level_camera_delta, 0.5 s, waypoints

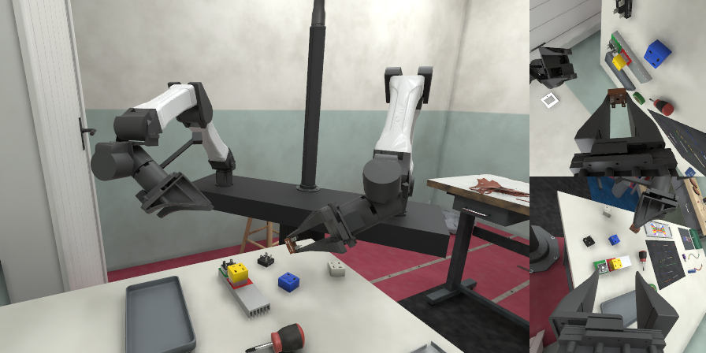R -118 217 581, 72 63 -28, 7 -47 -88, 62. L 66 269 514, -89 42 -15, 45 82 -36, 28. Camera 379, 1 26 97, 100 -2 0

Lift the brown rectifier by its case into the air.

R574510466524504468500 L492475515515484534490
